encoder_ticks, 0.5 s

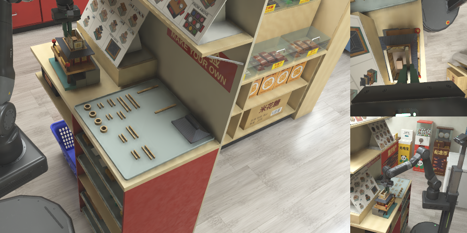R joints -36 36 70 0 75 141, 540 269 220, 0 0 -100, -97 26 0, 7. Torso joints 487. Base. Camera -240 -1009 1179, 57 44 -69, 70 -70 12
1638,2453,2839,2049,2898,3654,7,487,0,0,2048

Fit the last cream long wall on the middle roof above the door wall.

1639,2457,2849,2049,2884,3653,0,487,0,0,2048
